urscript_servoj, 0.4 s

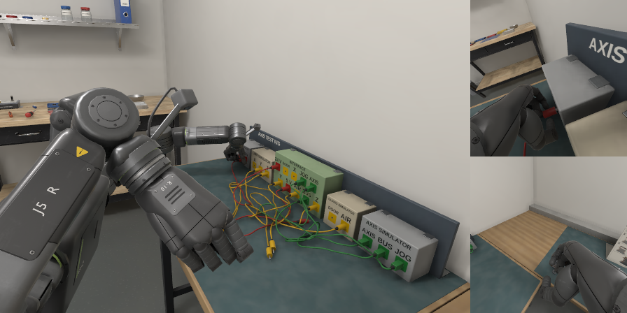R joints 162 63 -89 114 89 -111 108, 442 -311 272, 40 27 -88, 56 -83 0, 13, tips 17 27 106, 17 67 107, 6 43 74, -10 41 66, -22 39 59. L joints 124 61 -104 69 55 -96 123, 595 613 23, 33 15 -93, 39 -92 -1, 11, tips 17 -28 107, 18 -66 108, 7 -44 74, -10 -40 66, -21 -39 60. Torso joints 118. Base. Camera 407 -646 531, 12 93 -35, 99 -12 2
servoj([2.8233, 1.1023, -1.5611, 1.9853, 1.5596, -1.9426, 1.8791]) # right
rq_move(221) # right
set_thumb([0.017, 0.027, 0.106]) # right
set_index([0.017, 0.067, 0.107]) # right
set_middle([0.006, 0.043, 0.074]) # right
set_ring([-0.010, 0.041, 0.066]) # right
set_little([-0.022, 0.039, 0.059]) # right
servoj([2.1576, 1.0700, -1.8223, 1.2126, 0.9589, -1.6784, 2.1519]) # left
rq_move(225) # left
set_thumb([0.017, -0.028, 0.107]) # left
set_index([0.018, -0.066, 0.108]) # left
set_middle([0.007, -0.044, 0.074]) # left
set_ring([-0.010, -0.040, 0.066]) # left
set_little([-0.021, -0.039, 0.060]) # left
set_torso([0.118])
set_base([0.000, 0.000, 0.0000])

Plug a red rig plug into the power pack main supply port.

rq_move(222) # right
set_little([-0.021, 0.039, 0.060]) # right
rq_move(250) # left
set_thumb([0.017, -0.033, 0.107]) # left
set_index([0.018, -0.056, 0.108]) # left
set_base([0.000, 0.000, 0.0001])
